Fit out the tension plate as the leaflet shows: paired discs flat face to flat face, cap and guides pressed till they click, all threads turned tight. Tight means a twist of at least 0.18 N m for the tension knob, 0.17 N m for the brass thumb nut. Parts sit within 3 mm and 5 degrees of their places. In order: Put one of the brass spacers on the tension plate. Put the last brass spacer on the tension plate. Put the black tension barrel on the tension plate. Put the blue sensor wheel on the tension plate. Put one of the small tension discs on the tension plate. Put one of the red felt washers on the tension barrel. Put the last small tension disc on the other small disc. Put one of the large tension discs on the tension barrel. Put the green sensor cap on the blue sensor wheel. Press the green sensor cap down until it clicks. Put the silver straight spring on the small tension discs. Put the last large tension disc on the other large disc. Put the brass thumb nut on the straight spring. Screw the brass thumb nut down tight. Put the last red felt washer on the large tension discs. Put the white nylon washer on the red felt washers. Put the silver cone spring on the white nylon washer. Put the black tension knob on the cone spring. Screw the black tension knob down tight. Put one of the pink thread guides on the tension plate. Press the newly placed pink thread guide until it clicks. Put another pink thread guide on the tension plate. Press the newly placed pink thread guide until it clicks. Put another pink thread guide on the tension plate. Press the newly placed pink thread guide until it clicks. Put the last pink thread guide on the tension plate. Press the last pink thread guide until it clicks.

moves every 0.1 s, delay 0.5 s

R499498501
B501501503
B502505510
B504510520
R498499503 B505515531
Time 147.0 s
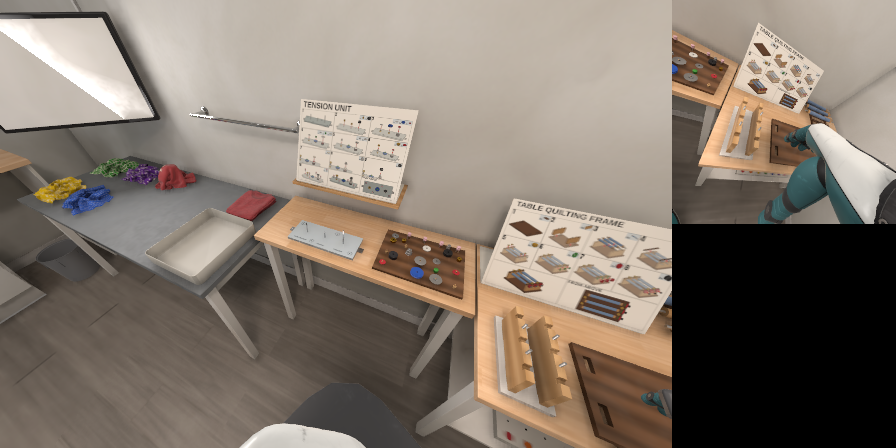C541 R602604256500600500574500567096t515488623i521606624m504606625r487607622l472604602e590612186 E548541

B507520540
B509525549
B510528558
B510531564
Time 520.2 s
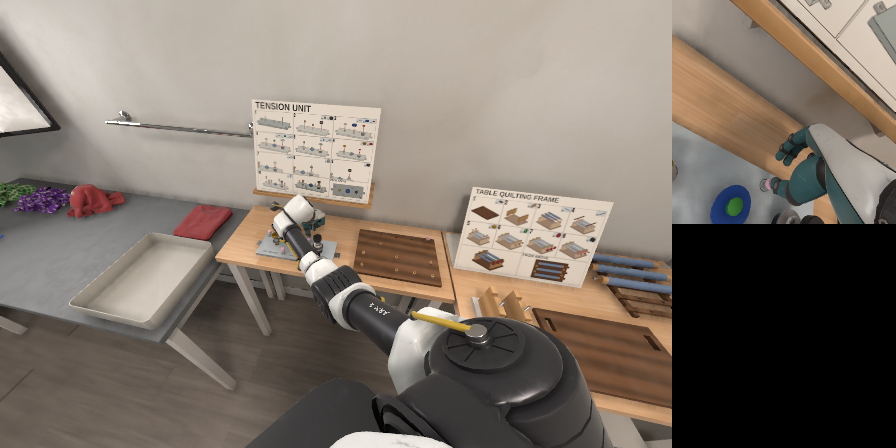C542 R475656408500600500527500596023t515528625i524566626m507565625r490541566l479539560e501610309 E463541

Rt500507500i500494500m500495500
R500499498t500506500i500494500m500495500
Rt500501499i500493500m500495500
Rt500507498i499497499m499498499
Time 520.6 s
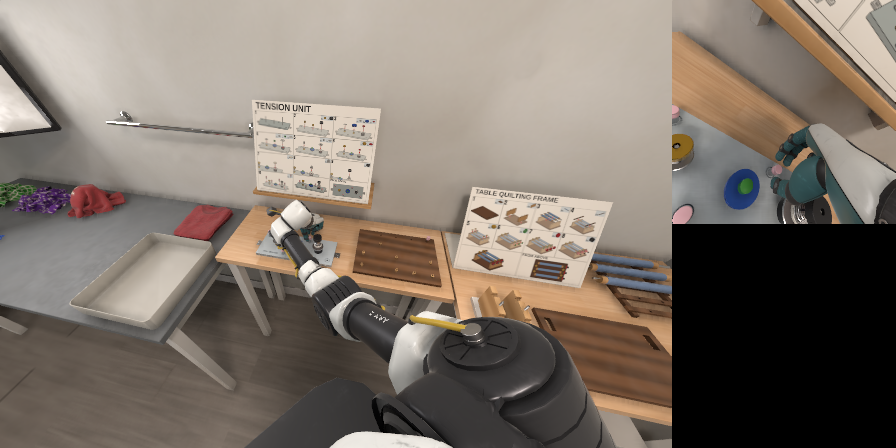C542 R474659404500600500526500596020t515529625i524565626m507564625r490541566l479539560e502612307 E463541

Rt501513496i498495497m499496497r500500499l500500499
Rt502518494i498494496m499494496r500500497l500500497
R500497499t502519494i498493497m500493497l501500497
R500496499r500500497
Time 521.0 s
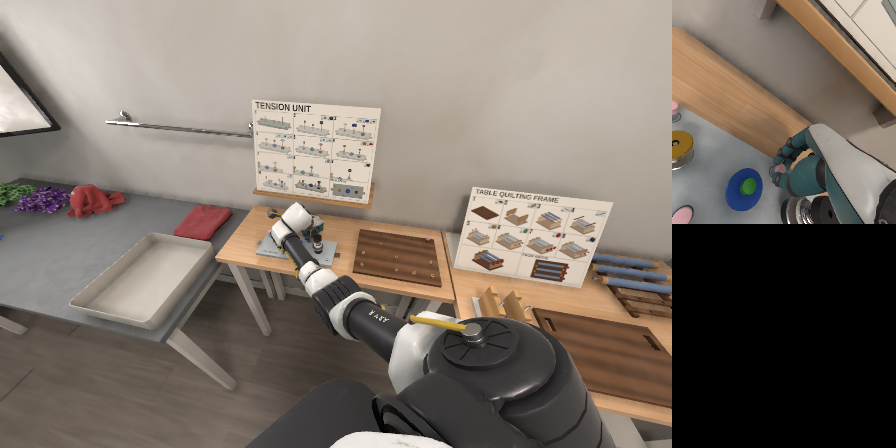C542 R474660404500600500527500596007t515536626i524557626m507558626r490541566l479539560e501612307 E463541

R500495499t502517494m500492497r500500497l501501497
hold
R500495500i499492497r500500497l500500498
Rr500500497l500500498
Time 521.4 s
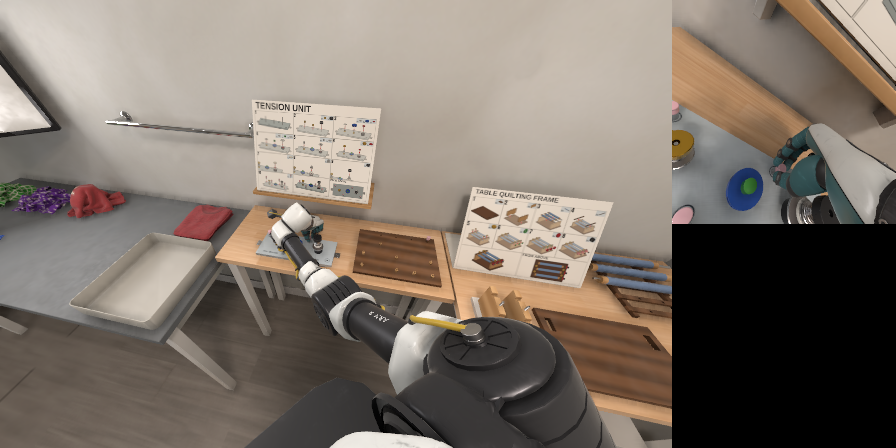C542 R474661404500600500526500596005t515537625i524556625m506558625r490541565l479539559e501612307 E463541

hold
Rt501517494r500501497l500501498
Rt501513496i498495498m499494497r500501498
R500496499t500504499i499498500m500498499r500500501l500500501
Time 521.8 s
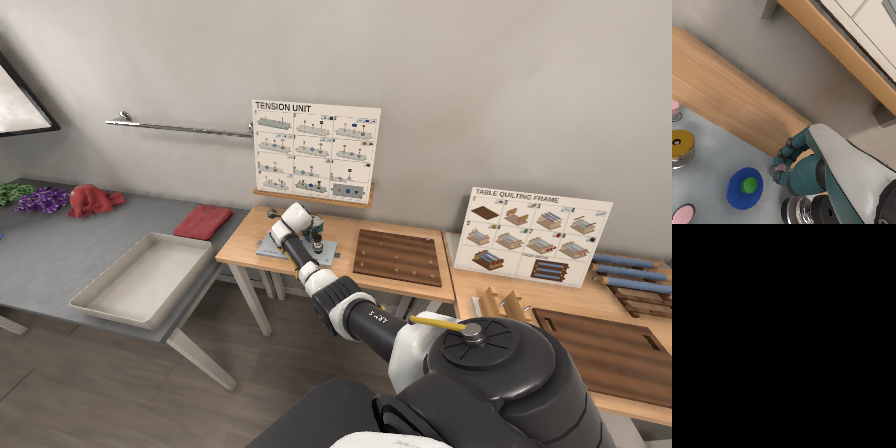C542 R474660404500600500526500596004t515538625i524556626m507558626r490541561l479540555e501612307 E463541

R500497499t500499500i500501500m500501500
R500498499t500497500i500503500m500503500
Rt500496500i500505500m500505500
Rt500490499i501511500m500510500r500500502l500500502
Rt500492499i500508500m500506500r500498503l500500503
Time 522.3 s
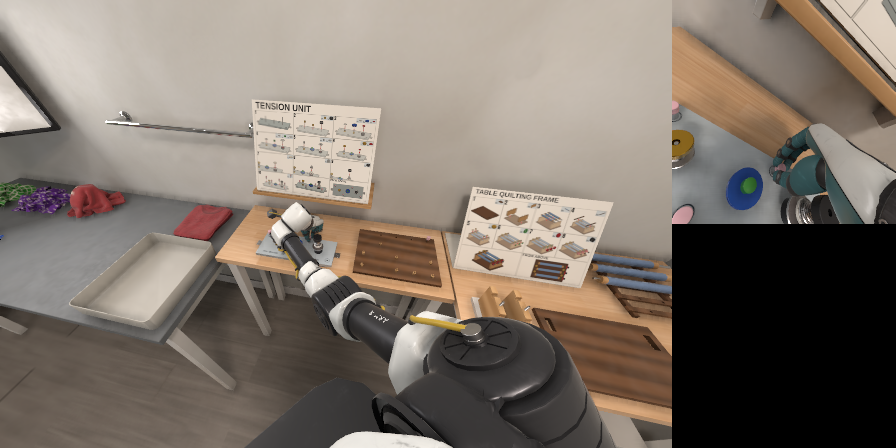C542 R474660404500600500526500596004t515538625i524555625m506558626r491541557l479540552e501612307 E463541

Rt500496499i499504500m500502500r500498503l500500503
Rr499500502l500500503
Rr500500502
Rt500501500r500500502l500500502
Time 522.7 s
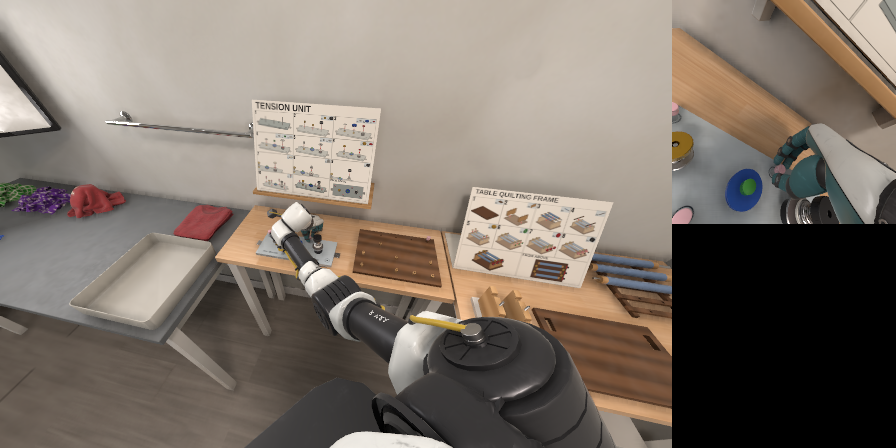C542 R474660405500600500527500596016t515532625i525561626m507564626r491541560l479540554e501612307 E463541

R500493497500502500500r500500502
R499482496500504500500
R496470489500506500500r500501501l501499501
R493460478500510500500r500501501
R500456471500513500500
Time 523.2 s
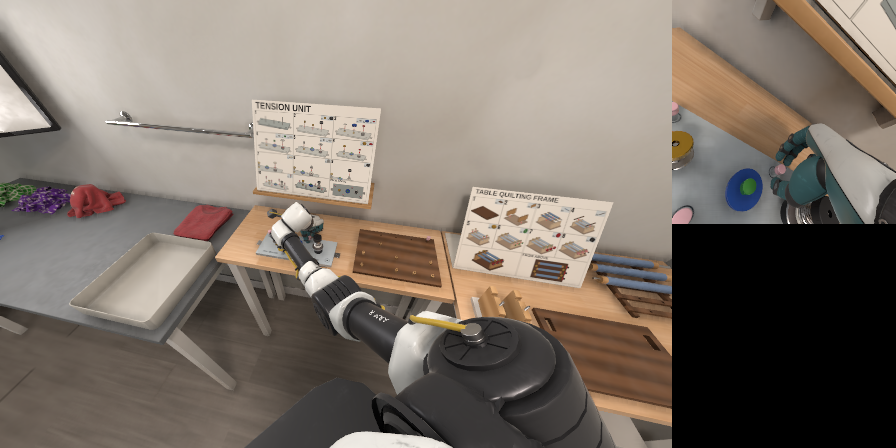C542 R474660404500600500527500596023t515528624i524565626m506566626r490539563l478540558e501612307 E463541

R515458472500513500500
R532466478499512500500
R545476485499511499500
R552485491499510499500
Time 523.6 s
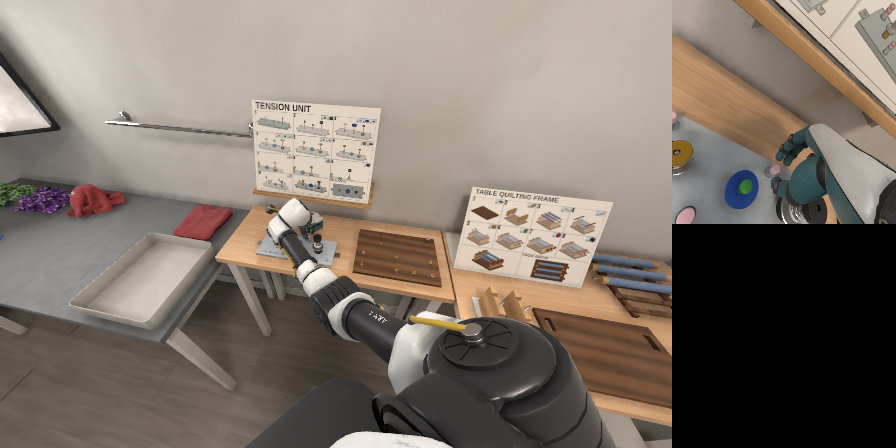C542 R473652401500600500533500594023t515528624i524565626m506566626r490540565l479539559e499613304 E463541

R555490495499509499500
R556493498500508499500
R554496499500507500500
R555498499500507500500
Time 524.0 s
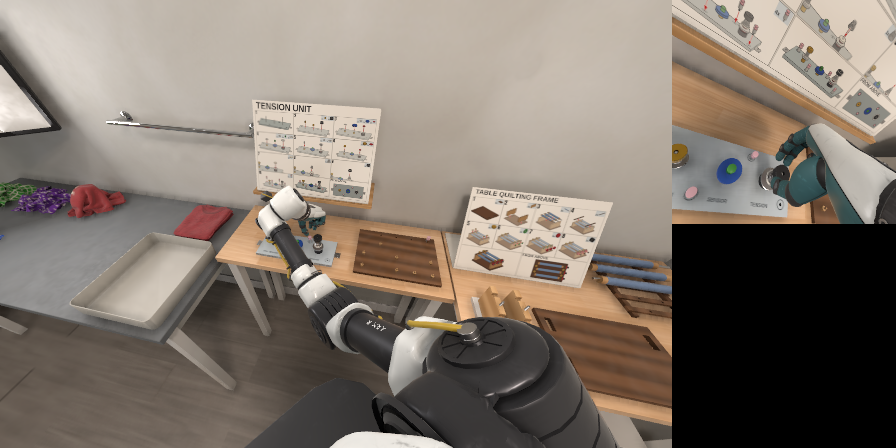C542 R482636392499600501550500586023t515528624i524565626m506566626r490540566l479539560e504617302 E463541

R555499499500507500500
R555500499500507499500
R554502500500508499500
R553503501500508500500
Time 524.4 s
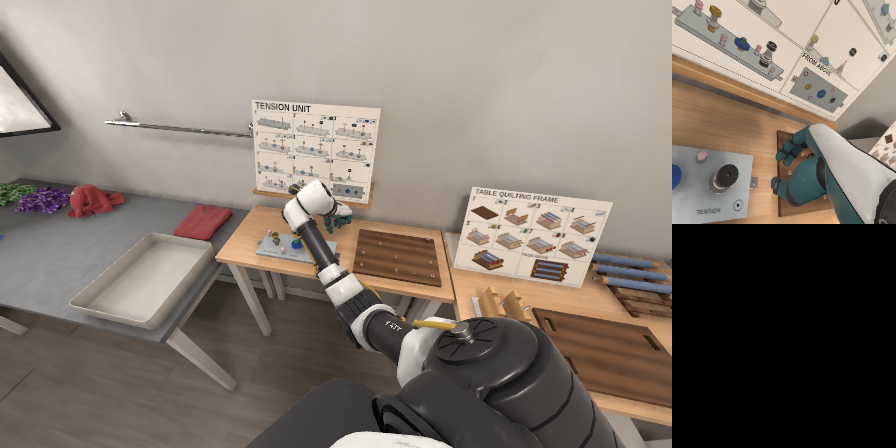C542 R504633390500600500561500579023t515528624i524565626m506566626r490540566l479539560e522621304 E463541

R553505503500507500500
R554506505500507500500
R553508507500507500500
R552510509500507500500
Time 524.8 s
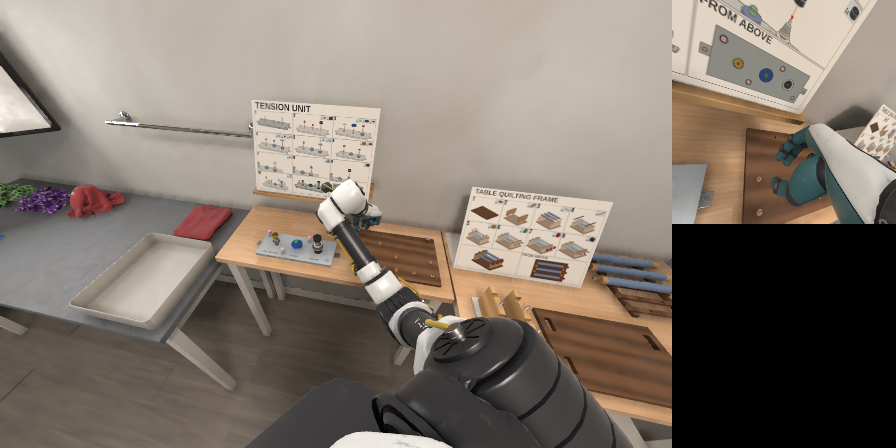C542 R528634390500600500569500572023t515528624i524565626m506566626r490540566l479539560e546619306 E463541

R551511512500506500500
R550512514500506500500
R549513515500506499500
R547516516500507499500
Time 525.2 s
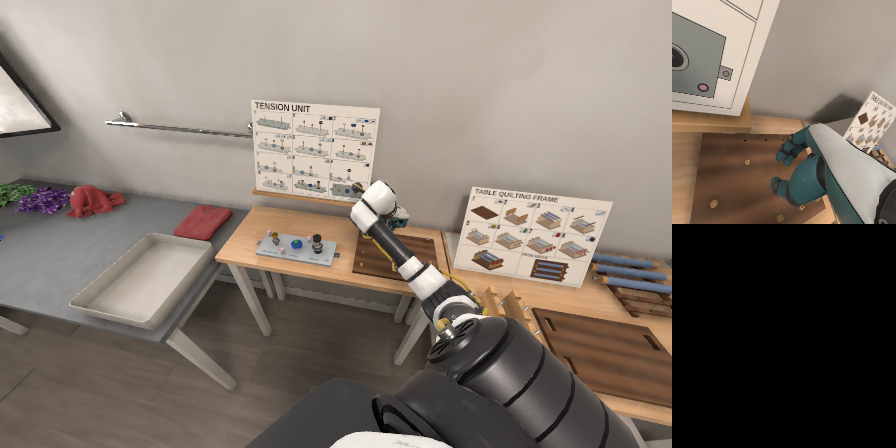C542 R551637392500600500577500564023t515528624i524565626m506566626r490540566l479539560e569609305 E463541

R545519517501507500500
R537520514501507500500
R523518509501506499500
R509513504500505499500
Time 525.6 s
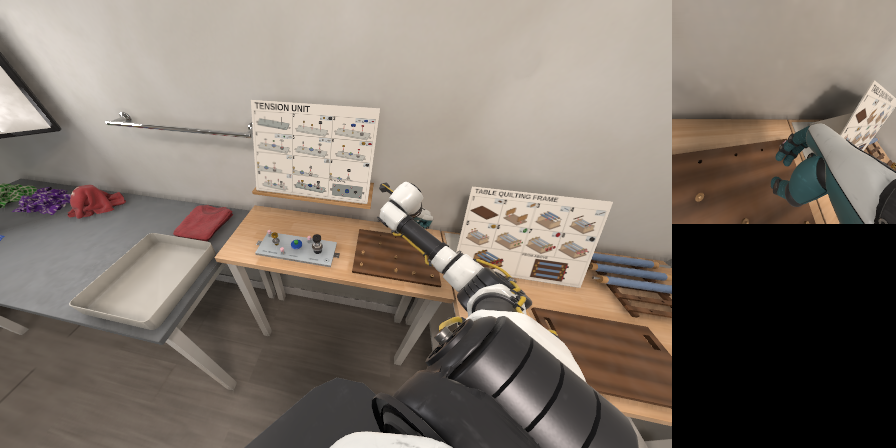C542 R573643398499600500582501557023t515528624i524565626m506566626r490540566l479539560e578601306 E463541

R502505500
R499500499501500499500
hold
hold
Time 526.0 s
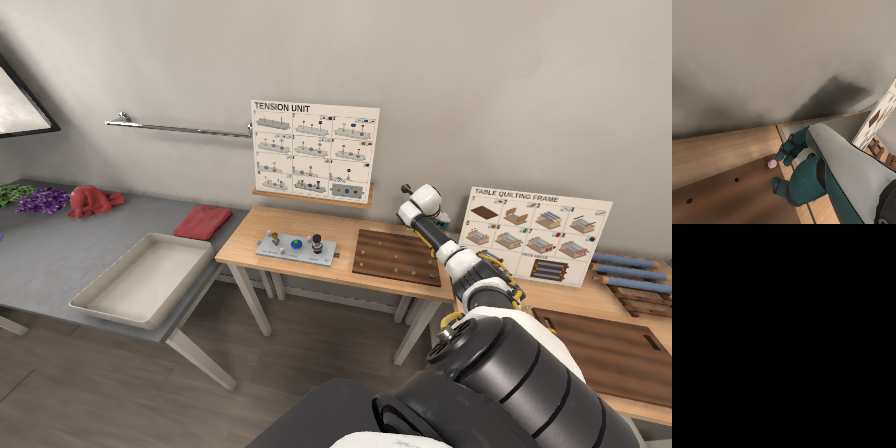C542 R590650404499600500587501549023t515528624i524565626m506566626r490540566l479539560e574601310 E463541

hold
R498502498
R498506498
R499509498
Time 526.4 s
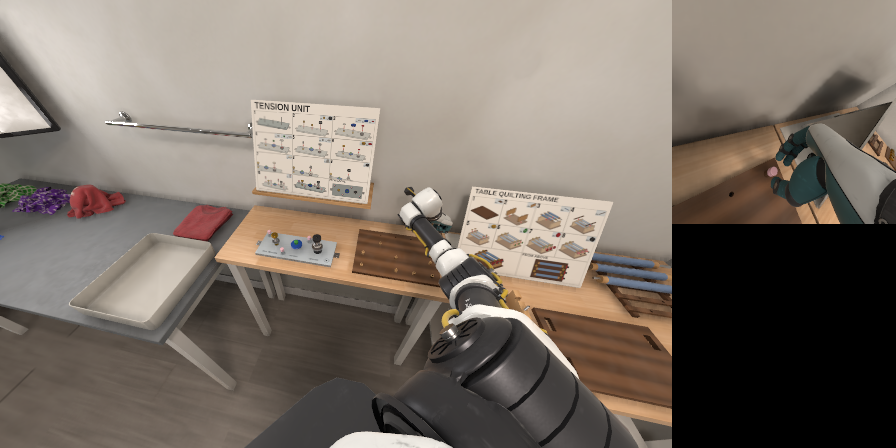C542 R593654406500600500589500545023t515528624i524565626m506566626r490540566l479539560e570602312 E463541

R499509499
R500507499
R500505498t500505500i500494500m500494500
R499503498
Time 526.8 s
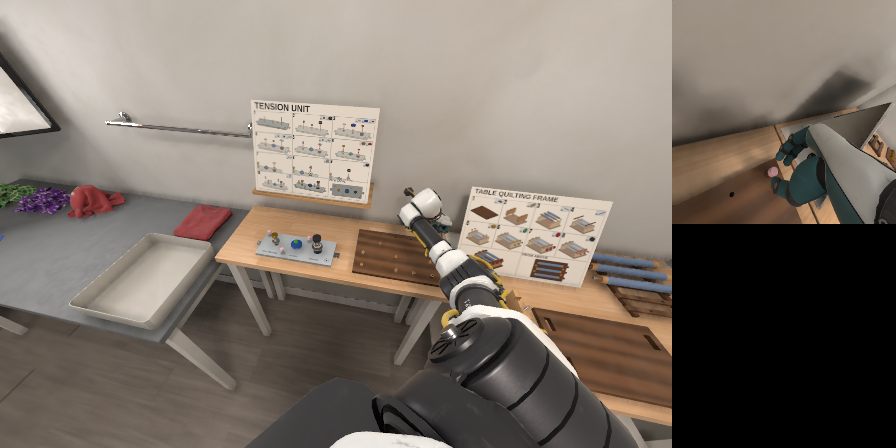C542 R593656406500600500589500545023t515528624i524565626m506566626r490540566l479539560e569603312 E463541

Rt500505500i500494500m500494500
Rt500504500i500494500m500494500
R500498499t500504500i500494500m500494500
Rt500502500i500493499m500494499
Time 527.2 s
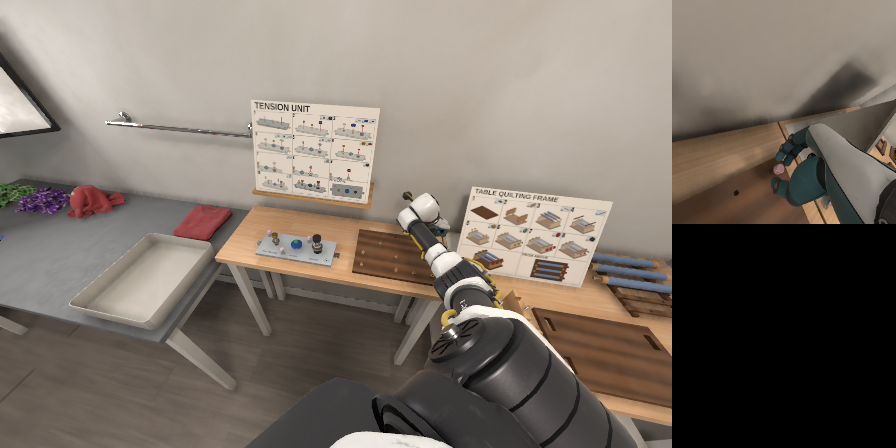C542 R593660406500600500589500545022t515528624i524565626m506566626r490540566l479539560e567604312 E463541

Rt500504499i499498499m500498499
Rt501509497i499497498m499497498r500500498l500501498
Rt502514495i499496498m499496497r500500497l500500497
hold
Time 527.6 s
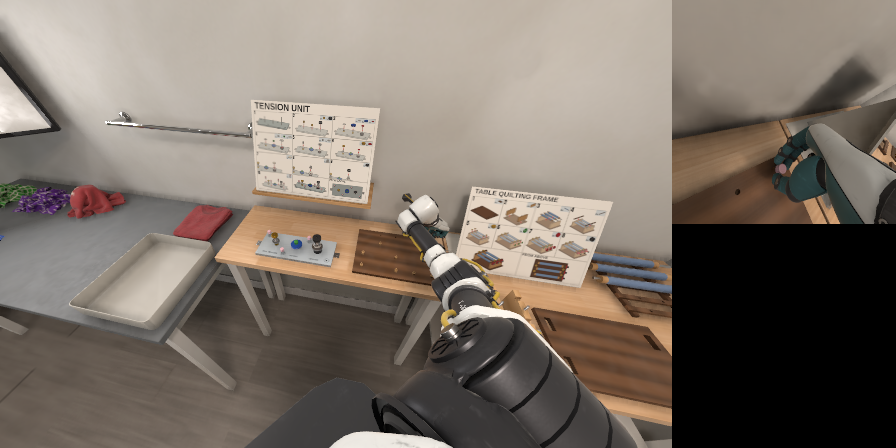C542 R593661406500600500589500545009t515534625i524558626m507558626r490540566l479539560e566604312 E463541

Ri498493497m500494497r500500497l501500497
R499496498t501510497r500500497
R499488498l501501498
R499479498r500500497l500500498
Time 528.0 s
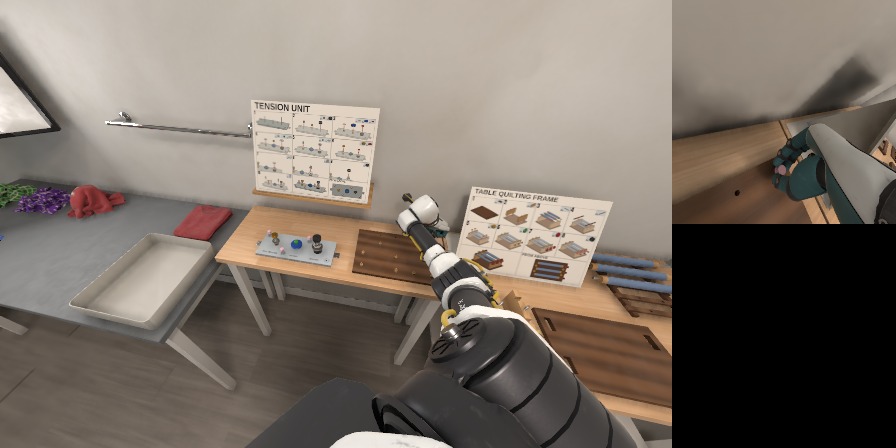C542 R593661406500600500589500545007t515535624i524556626m506556626r490540565l479539559e566604312 E463541

R494477494500499500500
R486480488500498500500t501511497i499493498r500501497l500500498
R473484480500498500500
R463487473500498500500
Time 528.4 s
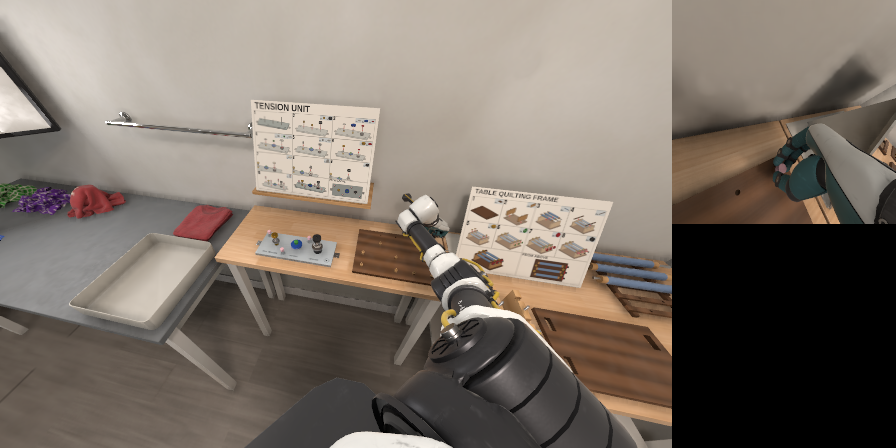C542 R593661406500600500589500545005t515536624i524556625m506556625r490540561l479539556e566605312 E463541

R456492470499498500500r499501499l500501499
R454495471499498501500
R453497473
R451498475m500495498r500501499l500501499
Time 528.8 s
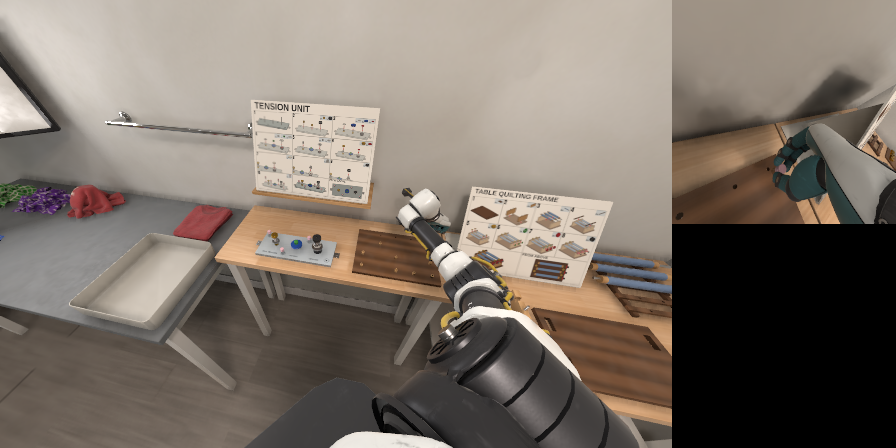C542 R590653404500600500588500547006t515536624i524556625m506556625r491540558l479539553e573603309 E463541

R449499480
R448500485499501500500
R446500491500502500500
R447499498500502500500
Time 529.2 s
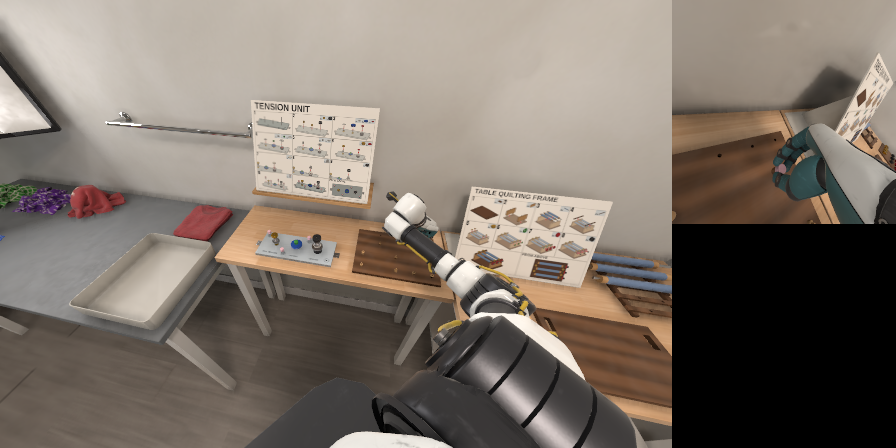C542 R570649391500600501587499550005t515536624i524556626m506556625r490541557l479541552e577606301 E463541

R446498503500502500500
R446498505
R447498504500501500500
R447499501500501500500
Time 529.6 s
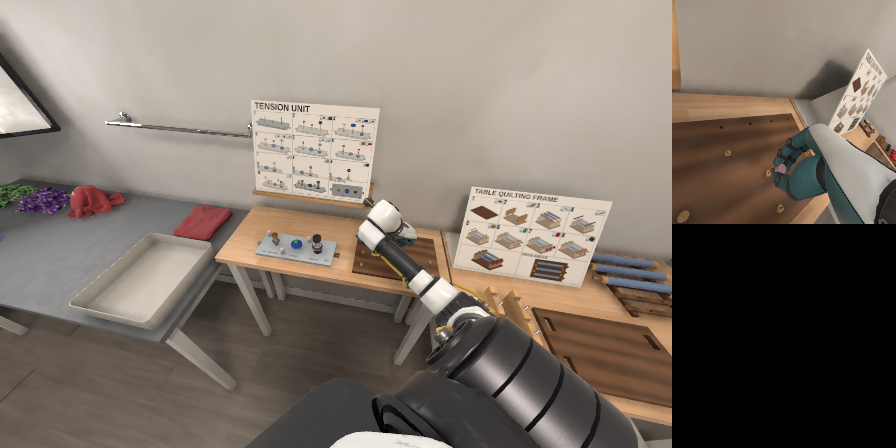C542 R551650384500600500587500549006t515536624i524556626m507556625r490542556l478541551e564617299 E463541

R448501497
R449504494
R450507491
R454510489
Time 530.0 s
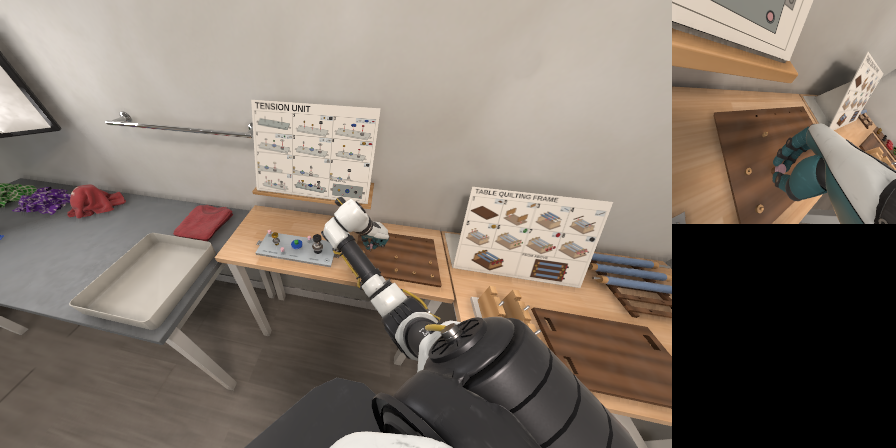C542 R526650385500600500588500547006t515536624i524556626m507556625r490542556l478542551e530624301 E463541

R467512491
R482512494
R493508496500501501500
R498502498
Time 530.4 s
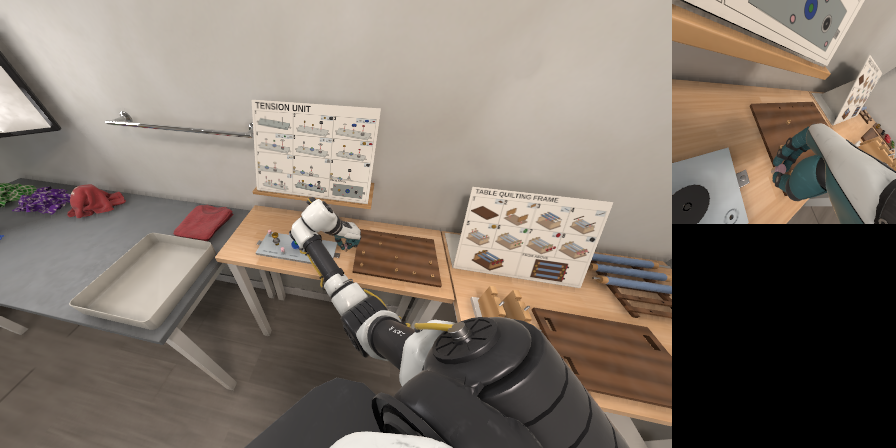C542 R504651383500600500589500546006t515536624i524556626m507556625r490542556l478542551e511622299 E463541

R500498499
hold
hold
hold
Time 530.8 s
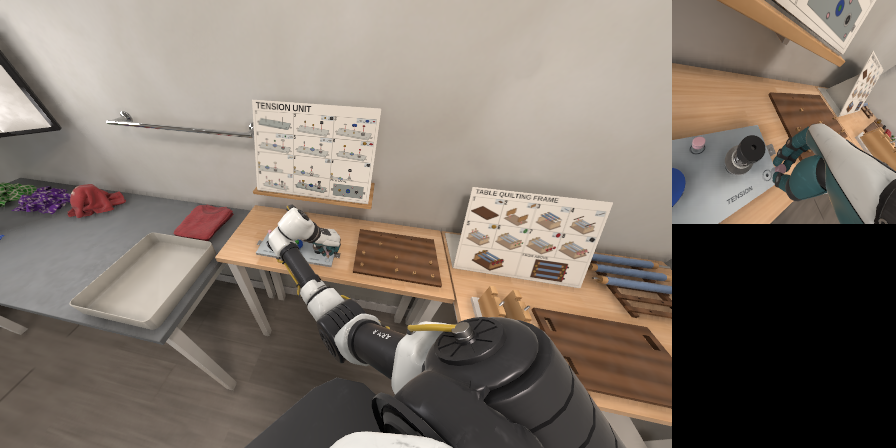C542 R492657381500600500589500546006t515536624i524556626m507556625r490542556l478542551e504621297 E463541

R500500499
R501501499
R501502499
R500503499
R500503498
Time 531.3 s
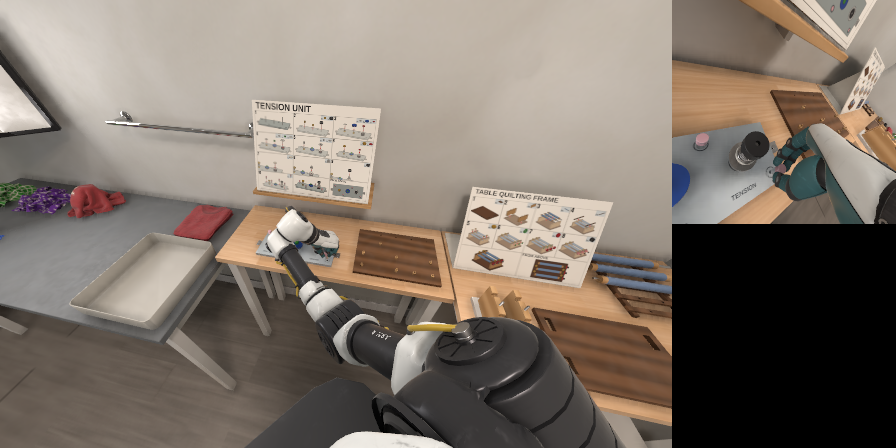C542 R491657381500600500589500545006t515536624i524556626m507556625r490542556l478542551e504620297 E463541

R499503498
hold
R500499499
hold
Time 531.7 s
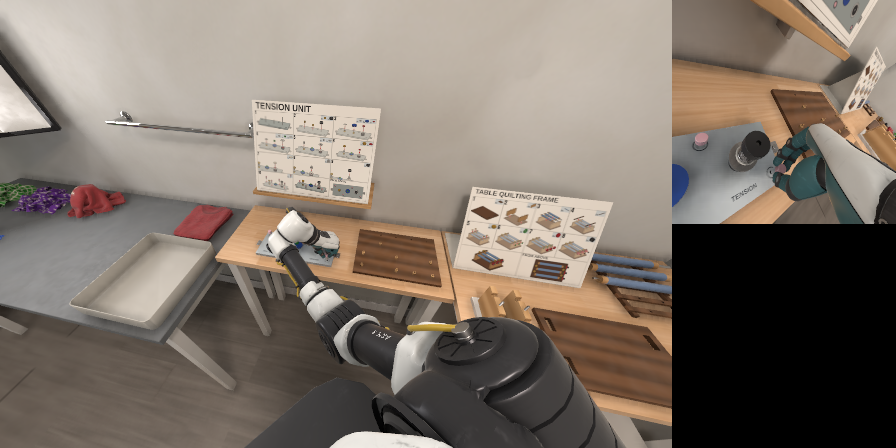C542 R492658381500600500589500545006t515536624i524556626m507556625r490542556l478542551e504621297 E463541

hold
R500499499t501513496i498492498r500501500
R500500499t501511497i498494498m499496498
Rt500503499i499498499m500498499
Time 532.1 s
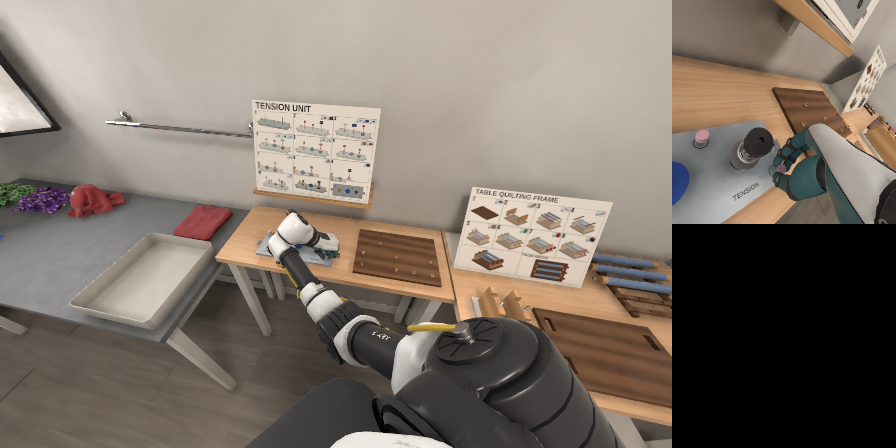C542 R491660381500600500589500545006t515536624i524556626m507556625r490542556l478542551e504621297 E463541

Rt500498500i500501499m500501500r500499500
Rt500496500i500503500m501503500
Rt500495500i500505500m500505500
Rt500492500i500509500m500509500r500499502l500500503
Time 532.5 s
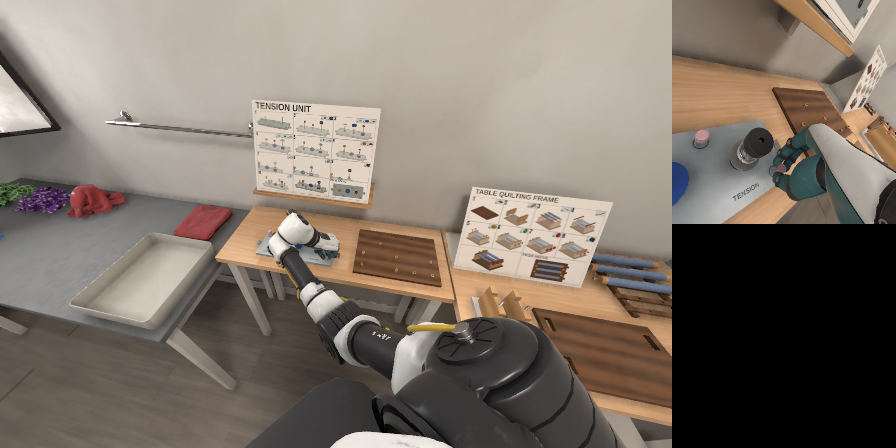C542 R492660381500600500589500545005t515536624i524556626m506556626r490543556l478542551e504621297 E463541

Rt500496500m500508499r500499506l500499503
Ri500504500m500504500r500499505l501498506
hold
R500495498i500499500m500499500r500500502l500500503
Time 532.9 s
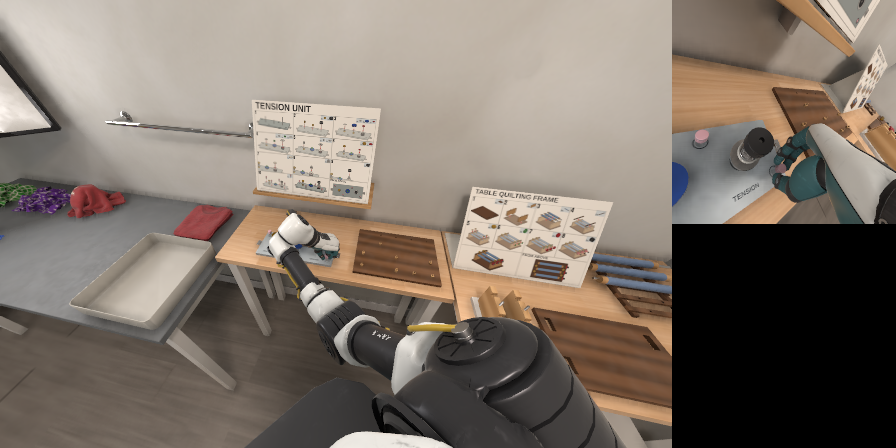C542 R492660381500600500589500545013t515532624i524560626m507560626r490542556l478541551e504621297 E463541

R500492498r500500502l500500502
R499488499l500500502
R501486500r500500502
R507489502r500500502
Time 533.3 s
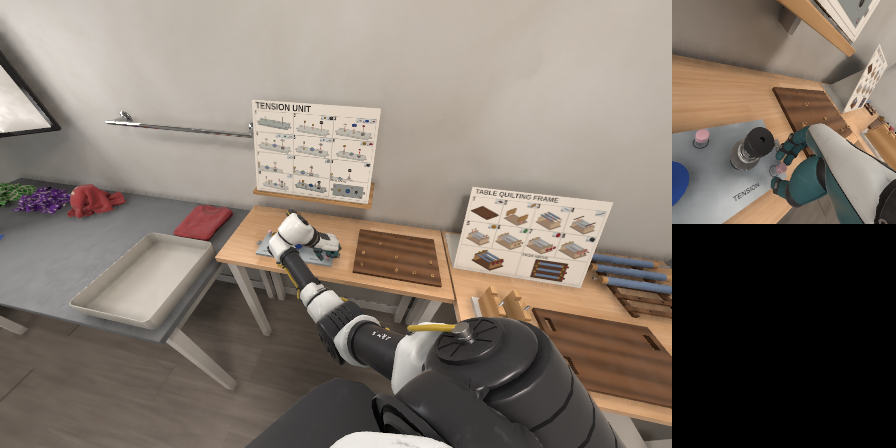C542 R492660381500600500589500545024t515528624i524566626m507566626r490541562l479539557e504621297 E463541

R513495505
R512499505r500500501
R508501503
R503504500
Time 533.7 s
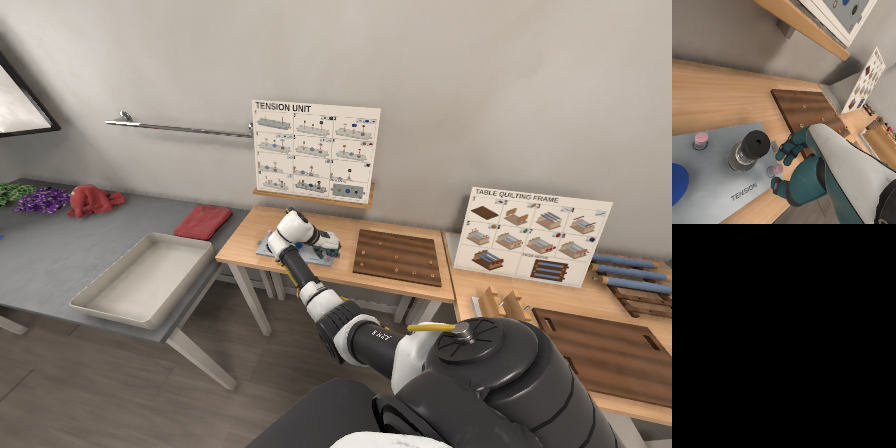C542 R492657381500600500589500545023t515528624i524565626m507566625r490541564l479540559e504620297 E463541

R500506498
R500507498
R500510498
R501510498
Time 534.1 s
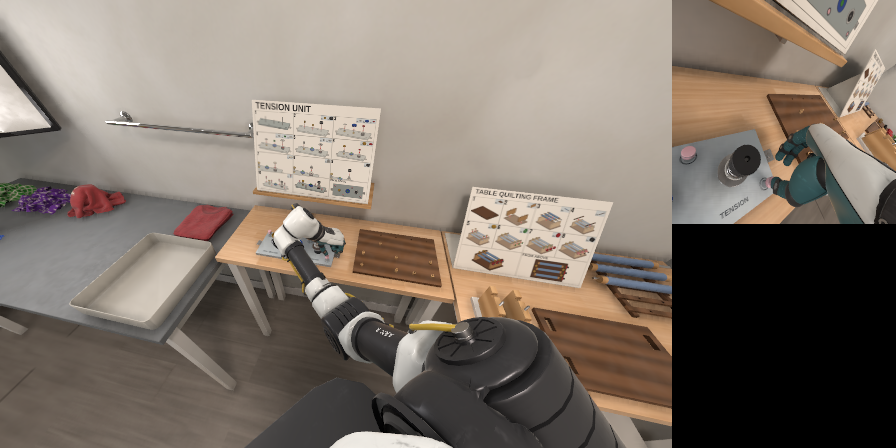C542 R496656383500600500589500545023t515528624i524565626m507566625r490540565l479540559e507621299 E463541

R501509498
R501505498
R500500498
R498496497t500499501
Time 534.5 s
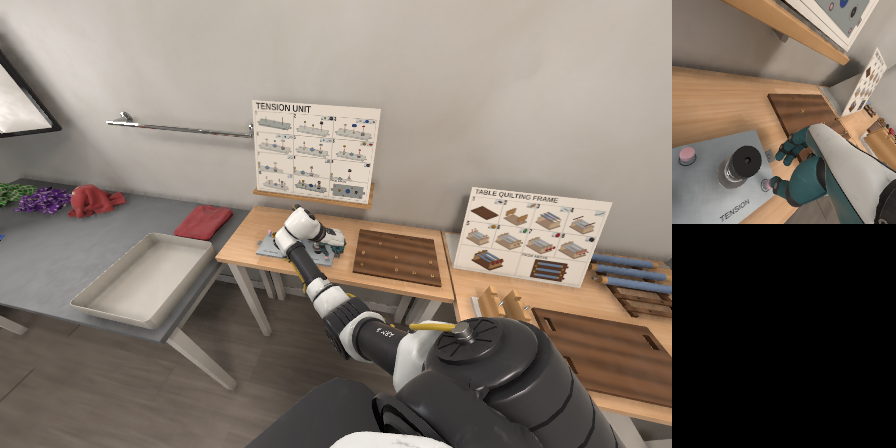C542 R496657384499600501589501545022t515529624i524565626m507566625r490540565l479540559e508621300 E463541

R495494496
R490494493
R486497491
R490505493
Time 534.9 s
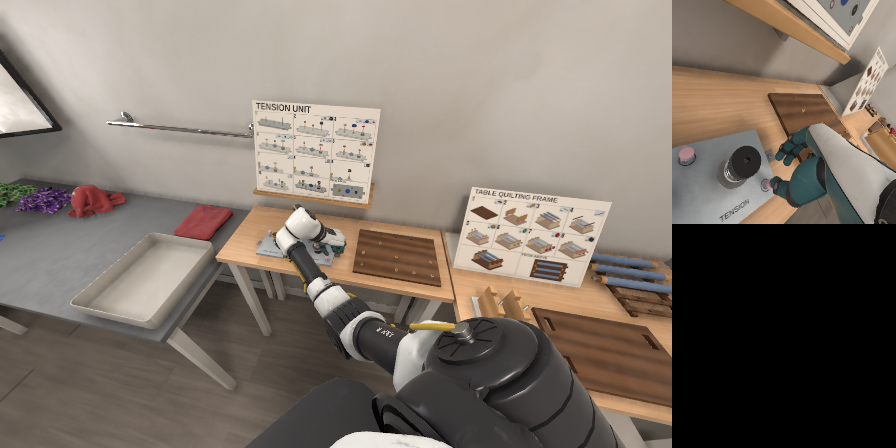C542 R496657384498600500589501545022t515529624i524565626m507566625r490540565l479540559e508621300 E463541

R496511497t500507500i500494500m500495500
R500510499
R500505499t500507500i500494500m500495500
R500501499t500506500i500494500m500495500
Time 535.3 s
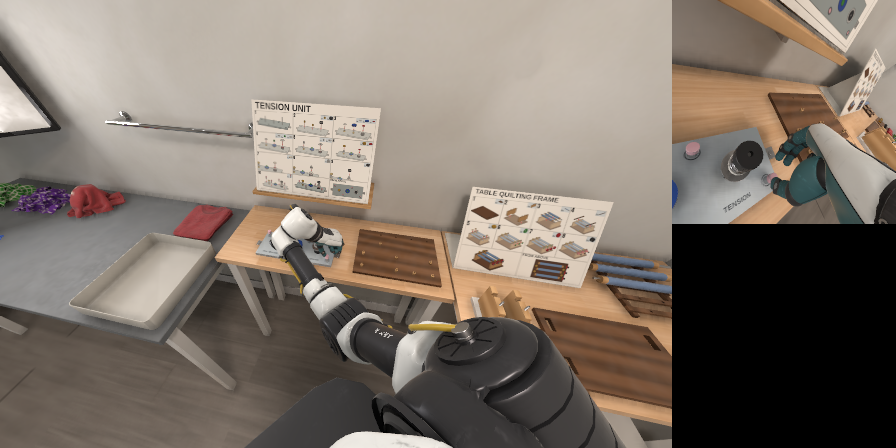C542 R493656381500600500589500545023t515528625i524565626m507566625r490540565l479540559e505621298 E463541

Rt500506500i500494500m500495500
Rt500502499i499497499m500495500
R500499499t501505498i499497499m499498499
Rt501511496i498495498m499496498r500500499l500500499
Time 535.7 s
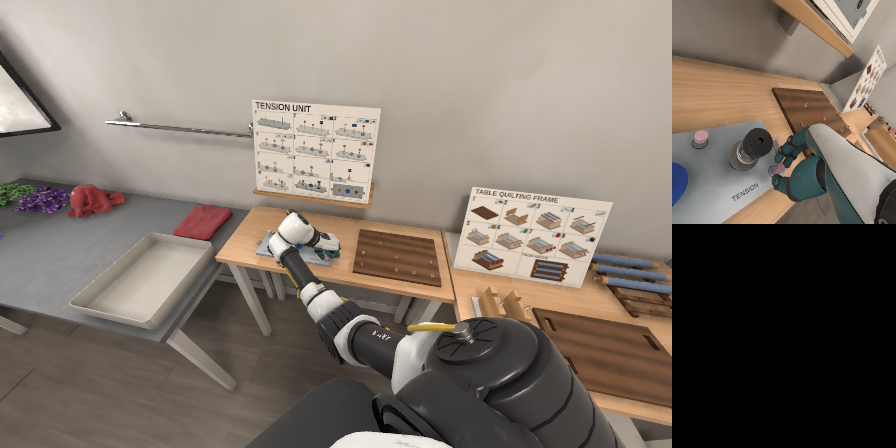C542 R492660381500600500589500545011t515534625i524560626m507561625r490540565l479540559e504621297 E463541

Rt502516494i498492497m499495496r500500497l501500497
R500497498t502516494m500494497
R500496498r500500497
Rr500500497l500500498
R500495499i498492497l500500498
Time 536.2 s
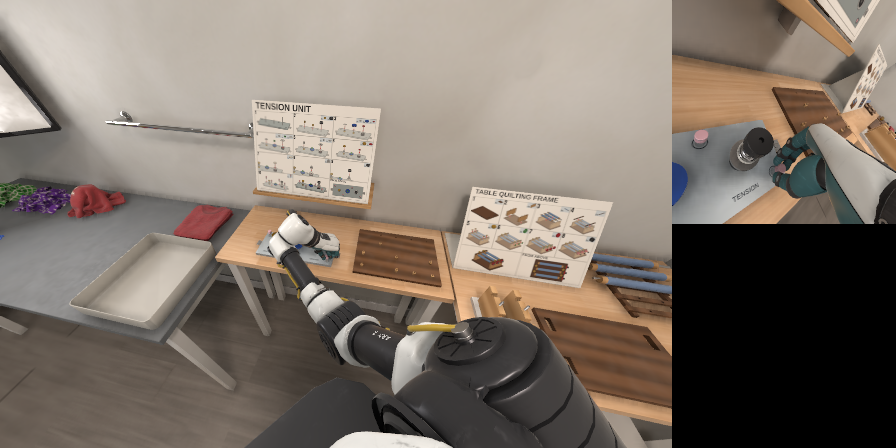C542 R492661381500600500589500545006t515536625i524557626m506558626r490540565l479540559e504621297 E463541

Rr499500497l500500498
Rt501515495r499500497l500501498
hold
Rr500501498l500501498
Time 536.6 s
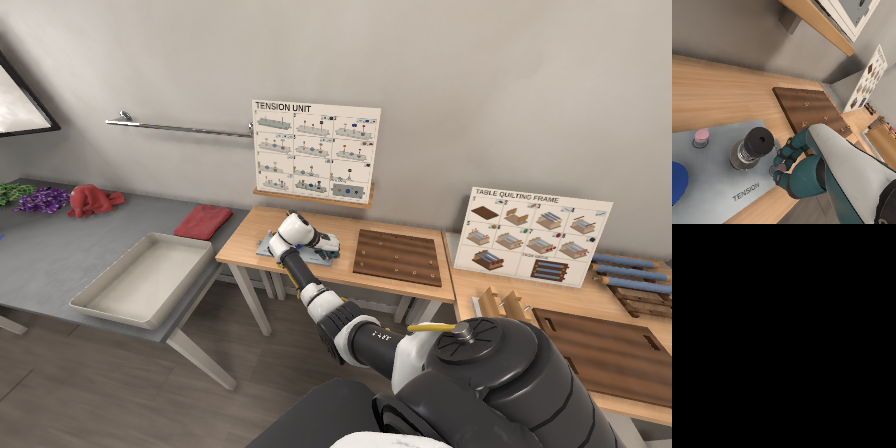C542 R492661380500600500589500545004t515538624i524556626m506557625r491540562l479540556e505621297 E463541

Rt501511496i499494498m500496498
R500497499t500504499i500498499m500499499r500500501l501500500
R500498499t500499500i500501500m500501500l500499501
Rt500497500i500503500m500503500
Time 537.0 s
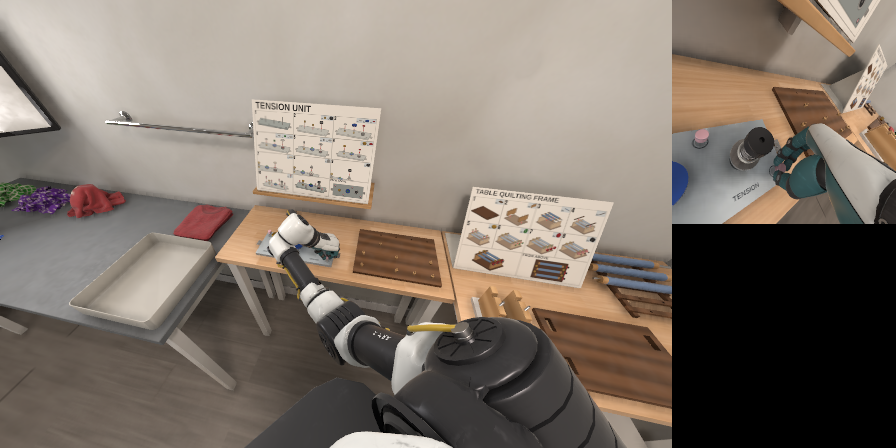C542 R492660380500600500589500545004t515538624i524556626m506557625r490540558l479540553e504621296 E463541

Rt500495500i500505500m500505500
Rt500491500i500509500m500509500r500500502l501499503
R500499498t500493500i500506500m500506500r500500504l501499504
Rt500496500m500502501r500499504
Rr500499503l500500503
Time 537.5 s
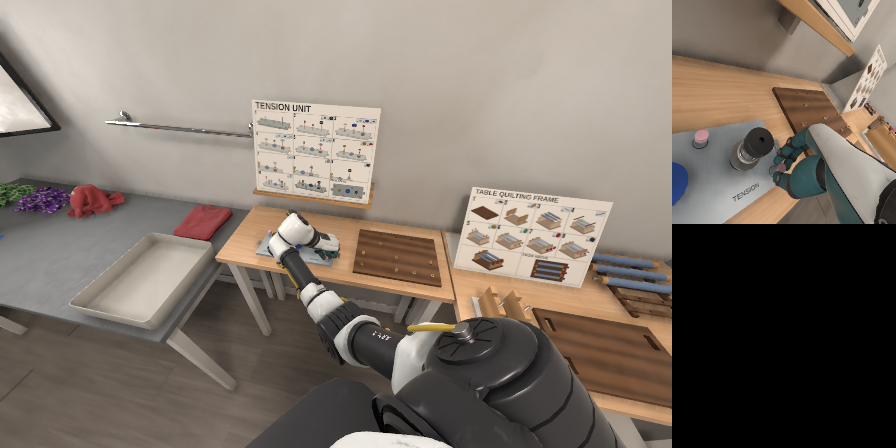C542 R492660381500600500589500545008t515535625i524558626m506559625r490540559l478540553e504621297 E463541

R500497498t500496500i500505500m500504500r500500502
R500490498500498499500t500484500i500516500m500516500r500500502l500500502
R501483498500496499500
R506482495500493500500r500500502
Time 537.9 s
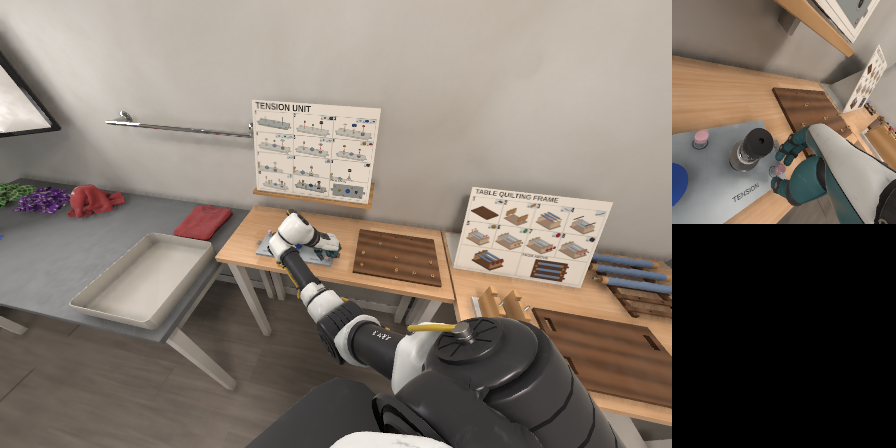C542 R492660381500600500589500545023t515528625i524565626m506566625r490540562l479539557e504621297 E463541

R511485492500491500500
R514487490500490500500r500501501
R515487490500489500500
R514487490500489500500
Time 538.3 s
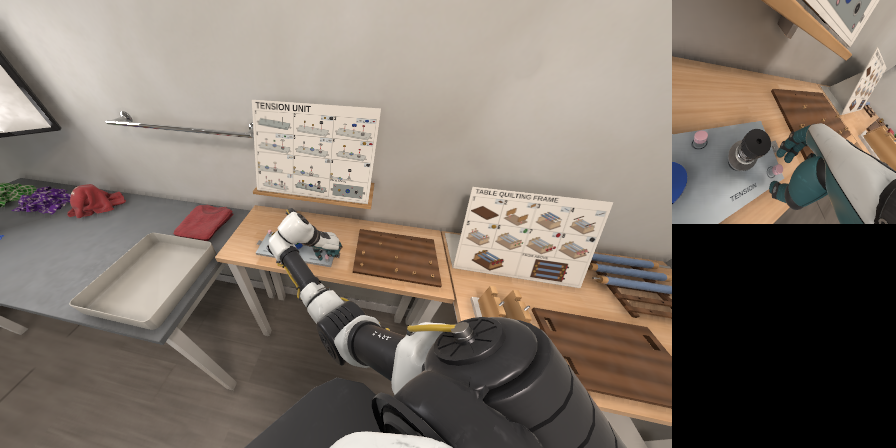C542 R492657380500600500588500548048t515516625i524578626m506579626r490540565l478539559e505621297 E463541

R514487490500490500500
R514488490500490500500
R514488491500489500500
R514488490500489500500
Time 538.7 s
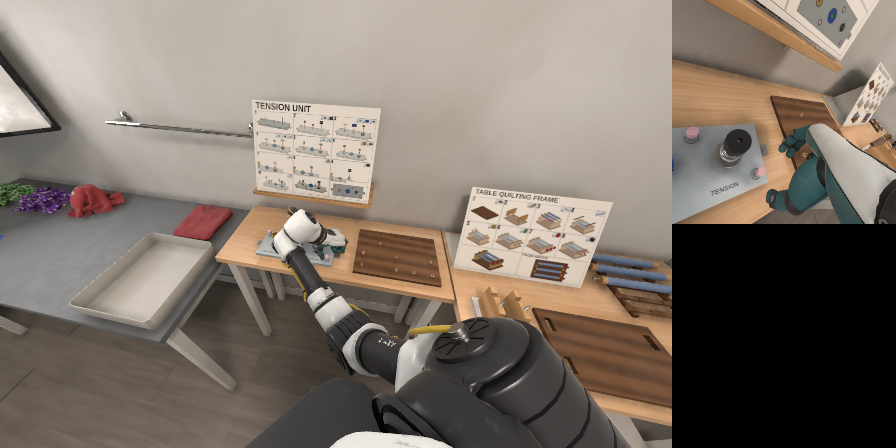C542 R497652377500600500580500560055t514512625i524581626m506582626r490540566l479539559e511626292 E463541

R514487490500490500500
R513488490500489500500
R512490492500489500500
R507493495500493500500
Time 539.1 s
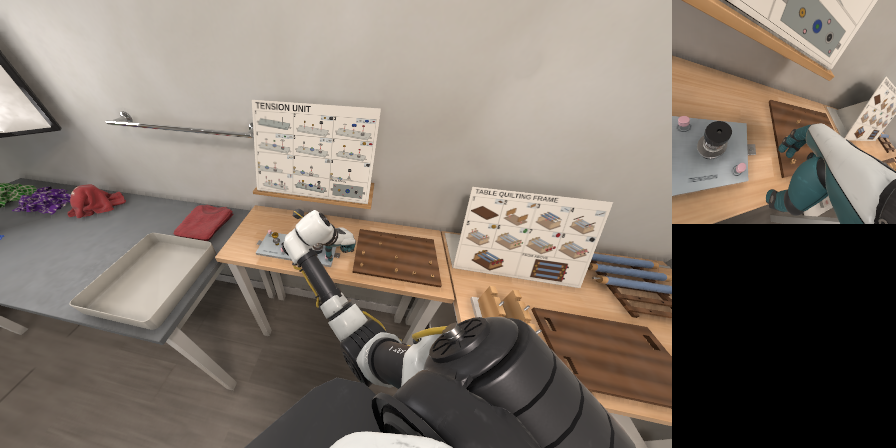C542 R504647373500600500569500572055t514511625i524581626m506582626r490540566l479539559e519629289 E463541

R502496497500497500500
R499498499
hold
hold
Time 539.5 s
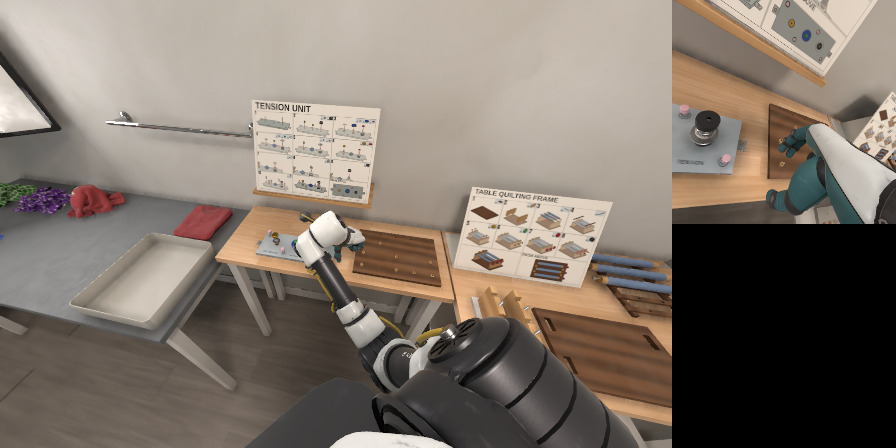C542 R509643370500600500557500582055t514512625i524581626m506582626r490540566l479539559e529631287 E463541

hold
R500499499
hold
R500499499
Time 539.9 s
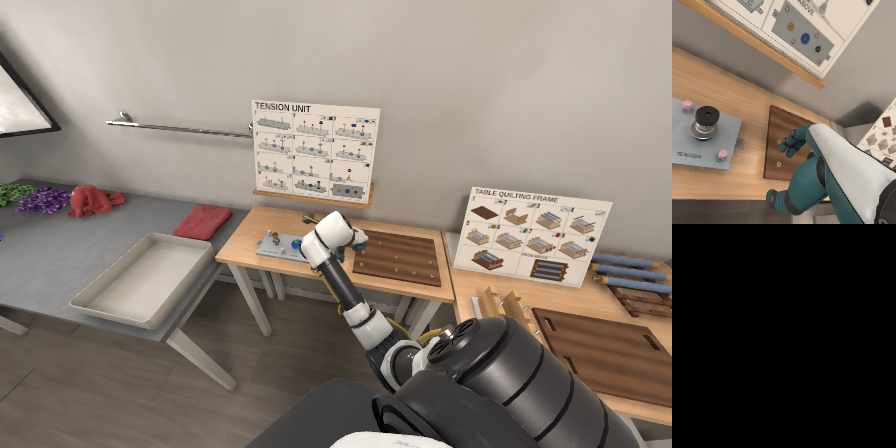C542 R510642370500600500554500584055t514512625i524581626m506582626r490540566l479539559e530631287 E463541

hold
hold
hold
hold
